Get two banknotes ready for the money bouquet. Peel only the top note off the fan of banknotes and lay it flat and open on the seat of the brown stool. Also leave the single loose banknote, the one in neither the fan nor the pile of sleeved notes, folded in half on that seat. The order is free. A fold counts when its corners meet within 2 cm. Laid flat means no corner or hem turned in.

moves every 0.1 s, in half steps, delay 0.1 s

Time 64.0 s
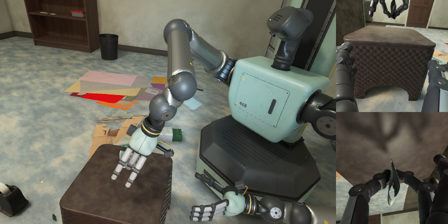C532 R478631369461592498480489403000t500492644i523578645m500509644r477578645e508542440 L533650360402500519519500598126t500576645i523426647m500426647r477426647e678640334

hold
hold
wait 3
R498498502
hold
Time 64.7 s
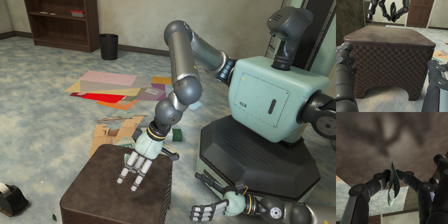C532 R481633368461592498480489403000t500492644i523578645m500509644r477578645e508543439 L533650360402500519519500598126t500576645i523426647m500426647r477426647e678640334

hold
R500498500
hold
R500502500
R500520502503500504500
R500536502507500507500
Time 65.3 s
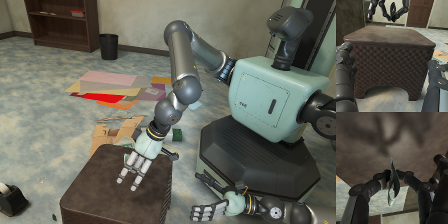C532 R481633368461592498480489403000t500492644i523578645m500509644r477578645e508543439 L533650360402500519519500598126t500576645i523426647m500426647r477426647e678640334

R502536500507500507500
R502528500
R500522500
R500518502e501508492
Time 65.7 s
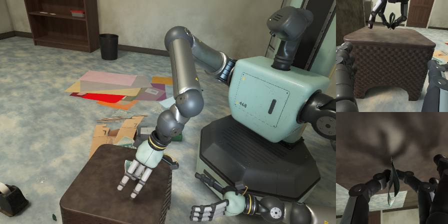C532 R481640368457590502480493402000t500492644i523578645m500509644r477578645e509547435 L533650360402500519519500598126t500576645i523426647m500426647r477426647e678640334

R500510502
hold
R500498500500500500500
R500498500
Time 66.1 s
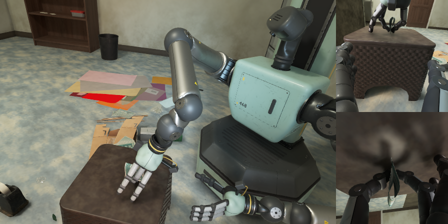C532 R481643368457590502480493402000t500492644i523578645m500509644r477578645e509548434 L533650360402500519519500598126t500576645i523426647m500426647r477426647e678640334

hold
hold
R500502502t500499499i500506498m500499499r500506498
R500506500t500480502i500512494m500517503r500516491
R500506500t500468502i500518489m500531503r500519489
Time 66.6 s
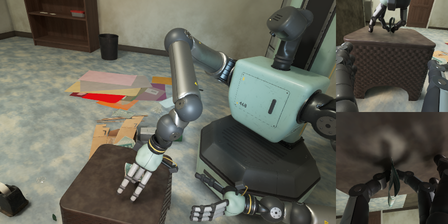C532 R481643368457590502480493402001t500491643i523581644m500509644r477581644e509548434 L533650360402500519519500598126t500576645i523426647m500426647r477426647e678640334

R500504502t500464501i500517489m500531502r500516490
Rt500465500i500512491r500511491
Rt500470498i500508494
Rt500475498
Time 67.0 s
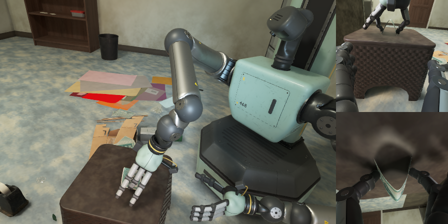C532 R481643368457590502480493402061t500462644i523600632m500541647r477599633e509548433 L533650360402500519519500598126t500576645i523426647m500426647r477426647e678640334

R500506502t500481498i500504496r500502498
Ri500503498
Rt500495500m500498500r500505496
R501500504497500496500t500512502i500500499m500490499r500504496
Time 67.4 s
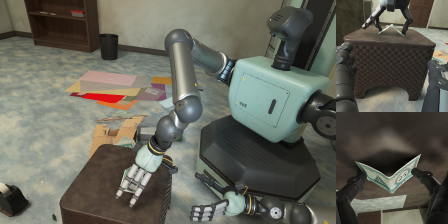C532 R480644368457590503480493402081t500444642i523601631m500542646r477597634e509548433 L533650360402500519519500598126t500576645i523426647m500426647r477426647e678640334

R501498504499500492500t500522502i500495504m500480498r500501499
R500496500498500488500t500527500i500494505m500474495r500496503
R500496498498500484500t500519499i500494505m500485497r500494504
R498494500497500482500t500513499i500494505m500493499r500495504
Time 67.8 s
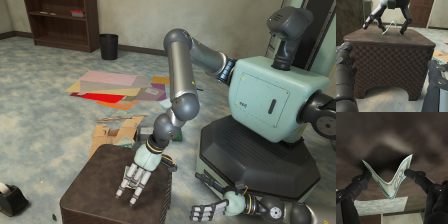C532 R481643368462593503480495402049t500458644i523598633m500525644r477596635e508549434 L533650360402500519519500598126t500576645i523426647m500426647r477426647e678640334

R498492502497500482500t500508500i500493505m500499501r500497502
R498490502499500480500t500505501i500493504m500501502
R498492500499498480500i500494504r500502498
R498492500499498482500i500496502m500501502
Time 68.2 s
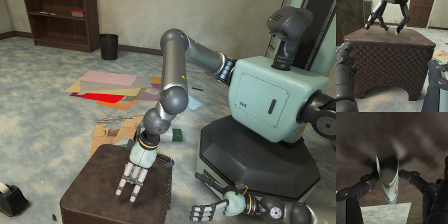C532 R481642368475597502479496402030t500471644i523590639m500519644r477589640e505549437 L533649360402500519519500598126t500576645i523426647m500426647r477426647e678640334

R498492500499500482500i500501500m500501501
R498492500499500482500i500504497
R498492502499500482500i500506496r500503498
R498494502498500488500i500506496m500501501r500504497
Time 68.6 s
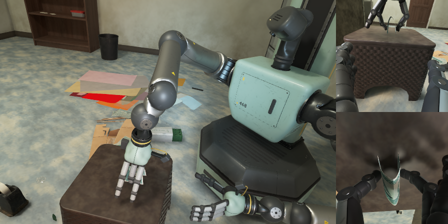C532 R480641368489599501480499402030t500472644i523589639m500520646r477591638e504551438 L533650360402500519519500598126t500576645i523426647m500426647r477426647e678640334

Ri500506496r500505496
Ri500505497r500504497
Ri500503497r500504497
Ri500502498
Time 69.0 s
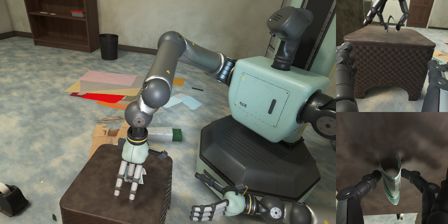C532 R480640368495600501480500402031t500472644i523596634m500521646r477596635e503552438 L533650360402500519519500598126t500576645i523426647m500426647r477426647e678640334

R500504500t500494501i500502498m500507501r500503498
R500508500t500481502i500504497m500522502r500503497
R500510502t500471501i500505496m500533500r500504497
R500508502t500474500m500529499
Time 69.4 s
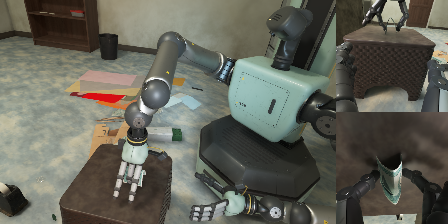C532 R480641368495600501480500402044t500467645i523599632m500528648r477601631e503552438 L533650360402500519519500598126t500576645i523426647m500426647r477426647e678640334

Rm500517498r500504496
Rr500503497
hold
Rr500504497
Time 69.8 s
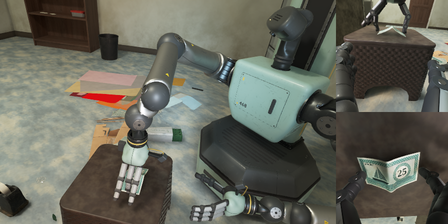C532 R480643368495600501480500402095t500443646i523603629m500556647r477600631e503553438 L533650360402500519519500598126t500576645i523426647m500426647r477426647e678640334

hold
Rr500502498
hold
hold
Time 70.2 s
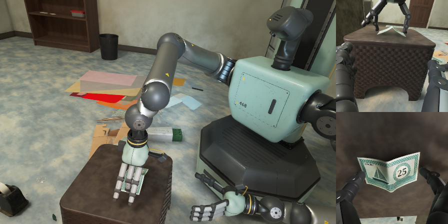C532 R480643368495600501480500402097t500441645i523603629m500557647r477603629e503553438 L533650360402500519519500598126t500576645i523426647m500426647r477426647e678640334

hold
R500494502500500498500t500503500m500497500
R501492504499498496500t500507500m500493500
R499490506499498496500t500510500m500490500
R499492506499500496500t500510500m500489500
Rm500489500
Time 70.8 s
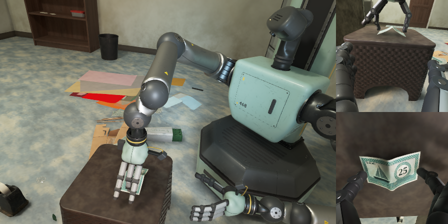C532 R480641369497600501481500402083t500448645i523603629m500549647r477603629e502552439 L533650360402500519519500598126t500576645i523426647m500426647r477426647e678640334

R501498504t500506499m500490500
Rt500506499m500495500
Rt500507500m500496500
R500500502t500498500m500499500
